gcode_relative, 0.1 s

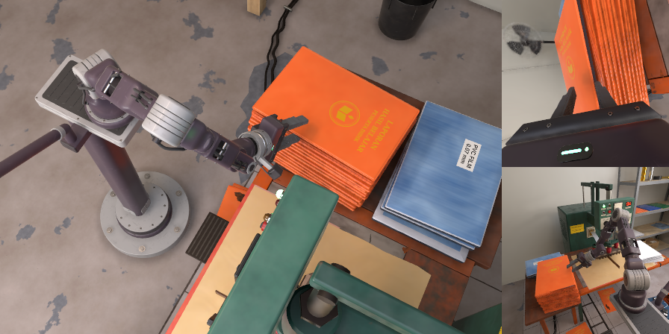R 523 176 935, 31 77 -56, -6 -57 -82, 45. Camera 711 -423 2114, -19 35 -92, 88 47 0

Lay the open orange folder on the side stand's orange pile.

G91 G1 X-1.7 Y-9.5 Z1.5 A0.0 B0.3 C0.0 S59.9
